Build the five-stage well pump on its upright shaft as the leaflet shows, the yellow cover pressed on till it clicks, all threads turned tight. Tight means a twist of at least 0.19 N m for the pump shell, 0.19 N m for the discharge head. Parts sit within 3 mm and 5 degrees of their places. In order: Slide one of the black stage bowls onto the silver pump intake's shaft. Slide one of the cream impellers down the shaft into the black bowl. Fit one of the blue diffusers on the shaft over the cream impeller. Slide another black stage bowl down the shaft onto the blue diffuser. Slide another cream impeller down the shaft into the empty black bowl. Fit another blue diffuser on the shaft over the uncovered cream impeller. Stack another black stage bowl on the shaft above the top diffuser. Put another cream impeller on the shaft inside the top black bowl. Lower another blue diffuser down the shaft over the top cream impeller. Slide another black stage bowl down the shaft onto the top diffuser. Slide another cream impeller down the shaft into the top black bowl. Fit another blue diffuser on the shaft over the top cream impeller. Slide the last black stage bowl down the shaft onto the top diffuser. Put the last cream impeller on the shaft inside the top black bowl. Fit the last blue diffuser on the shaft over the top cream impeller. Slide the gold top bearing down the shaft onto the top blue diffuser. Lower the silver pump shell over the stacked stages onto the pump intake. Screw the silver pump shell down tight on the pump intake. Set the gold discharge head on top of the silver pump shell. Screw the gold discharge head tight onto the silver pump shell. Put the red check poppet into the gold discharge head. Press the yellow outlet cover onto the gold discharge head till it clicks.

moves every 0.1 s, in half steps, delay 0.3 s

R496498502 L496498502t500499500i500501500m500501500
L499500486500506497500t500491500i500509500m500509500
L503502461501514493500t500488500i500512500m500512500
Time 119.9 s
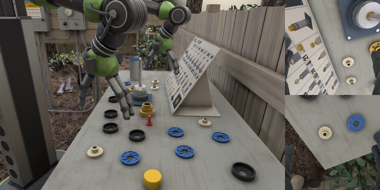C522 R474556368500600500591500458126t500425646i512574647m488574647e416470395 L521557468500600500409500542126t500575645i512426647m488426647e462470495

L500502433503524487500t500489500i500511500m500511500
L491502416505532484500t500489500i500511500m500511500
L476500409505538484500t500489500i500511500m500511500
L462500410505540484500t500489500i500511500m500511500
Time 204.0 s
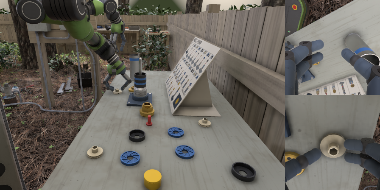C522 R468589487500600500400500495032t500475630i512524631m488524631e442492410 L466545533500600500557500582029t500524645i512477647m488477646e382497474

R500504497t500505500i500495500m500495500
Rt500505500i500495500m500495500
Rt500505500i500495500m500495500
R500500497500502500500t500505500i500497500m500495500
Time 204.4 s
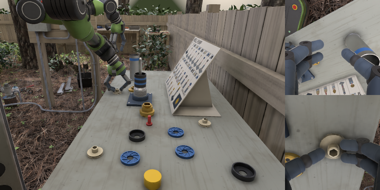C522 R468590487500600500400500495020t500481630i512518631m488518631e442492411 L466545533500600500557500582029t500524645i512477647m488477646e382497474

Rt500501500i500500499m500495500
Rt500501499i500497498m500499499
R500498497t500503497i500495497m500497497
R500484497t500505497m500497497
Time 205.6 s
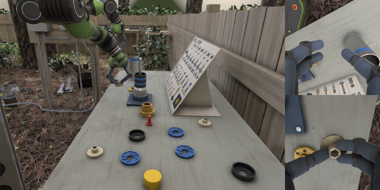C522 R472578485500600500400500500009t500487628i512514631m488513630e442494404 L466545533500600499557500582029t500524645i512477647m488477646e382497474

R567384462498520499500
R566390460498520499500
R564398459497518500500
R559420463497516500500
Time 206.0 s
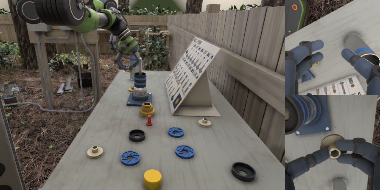C522 R485558478500600500401500512009t500488628i512514631m488513631e444496397 L466545533500600499557500582029t500524645i512477647m488477646e382497474

R548442469498514499500
R529470480
R513486490500504500500
hold
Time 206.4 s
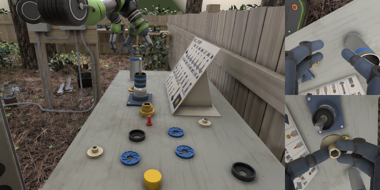C522 R496540472500600500403500523009t500488628i512514631m488513631e446495397 L466545533500600500557500582029t500524645i512477647m488477646e382497474

hold
hold
R493504484500500503500
R490510468502498507500
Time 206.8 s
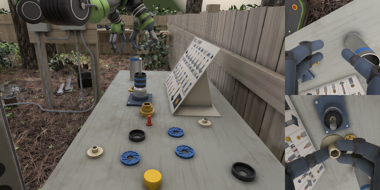C522 R500536469500600499404500527009t500488628i512514631m488513631e447495397 L466545533500600500557500582029t500524645i512477647m488477646e382497474

R487514462502498510500
R489514466502498507500
R492514478
R496514489
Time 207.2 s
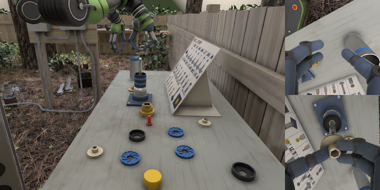C522 R499537467497600500404497526009t500488628i512514631m488513631e446496395 L466545533500600499557500582029t500524645i512477647m488477646e382497474

R500516497
R498520499
R498520499
R497518497
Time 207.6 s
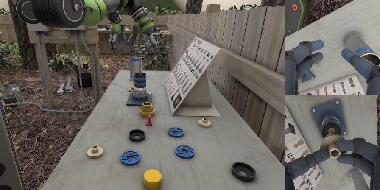C522 R498540463495600501403495525009t500488628i512514631m488513631e445496391 L466545533500600500557500582029t500524645i512477647m488477646e382497474

R498512499502500501500
hold
hold
hold
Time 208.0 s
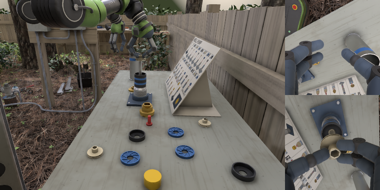C522 R498543463495600500403495526009t500488628i512514631m488513631e444496391 L466545533500600500557500582029t500524645i512477647m488477646e382497474

R498530499
R498562499
R498586499500498500500
R498586499
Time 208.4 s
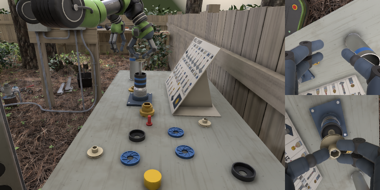C522 R498544463494600501403494525009t500488628i512514631m488513631e444497391 L466545533500600500557500582029t500524645i512477647m488477646e382497474

R498566499
R498540499502502501500
R498518499501514498500t500504499m500495497
R498506499501526498500
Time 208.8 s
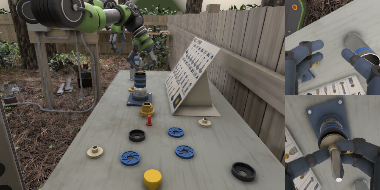C522 R498558463494600501403494525009t500488628i512514631m488513631e444497390 L466545533500600500557500582029t500524645i512477647m488477646e382497474

R497502497500524500500
hold
R498502499
R498502499500502500500
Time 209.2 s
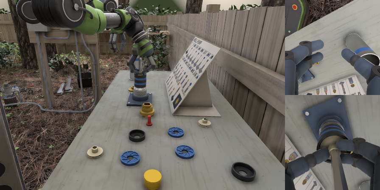C522 R498561463494600502406494533009t500488628i512514631m488513630e445496391 L466545533500600500557500582029t500524645i512477647m488477646e382497474

hold
Rt500502499i500495498m500496498
Rt500501499i500498499m500499499
R498500499t500499500i500501500m500501500
R498498499t500498500i500502500m500502500
R497494497t500496500i500504500m500504500
R492478491t500495501i500505500m500505500
R486464479500498500500t500487501i500512500m500512500
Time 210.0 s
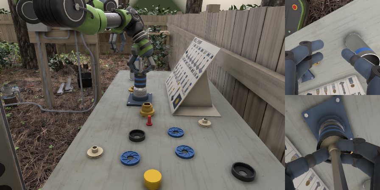C522 R498562463494600502407494537010t500487628i512514631m488513630e445496392 L466545533500600500557500582029t500524645i512477647m488477646e382497474

R476476450500494497500t500481505i500518504m500518504
R471504418498490496500t500476515i500524515m500524515
R482530395498488496500t500481515m500516514
R502542386500488497500
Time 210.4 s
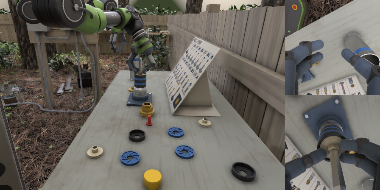C522 R497559462494600502407494537022t500481629i512521631m488519631e444497390 L466545533500600500557500582029t500524645i512477647m488477646e382497474

R527544388500488497500i500502503m500504503
R547540391500490497500t500499501
R562534398500492497500m500502501
R571530400498494496500
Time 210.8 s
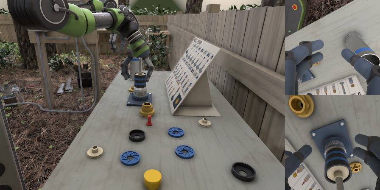C522 R494562446496600501405496531070t500456644i512544645m488542645e437497376 L466545533500600500557500582029t500524645i512477647m488477646e382497474

R574526403498494496500
R576524402499494494500
R575524401501492496500
R572528399498492496500
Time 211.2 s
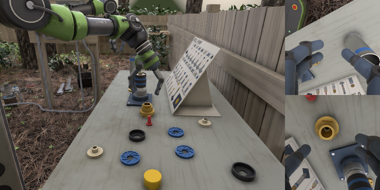C522 R503568430496600501403496526073t500455645i512544647m488544646e430497371 L466545533500600500557500582029t500524645i512477647m488477646e382497474

R566530399498492496500
R558536400498492496500
R544540414
R528542433500494497500
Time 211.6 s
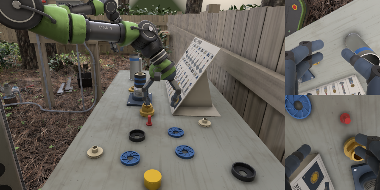C522 R517573411498600501402498521073t500455645i512544647m488544647e427496373 L466545533500600500557500582029t500524645i512477647m488477646e382497474

R516530461
R508514481500498497500
hold
hold
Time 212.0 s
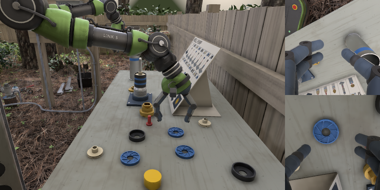C522 R526580395499600500401499517073t500455645i512544647m488544647e429497377 L466545533500600500557500582029t500524645i512477647m488477646e382497474

hold
hold
hold
R500518500t500505493i500495494m500495494
R500536500
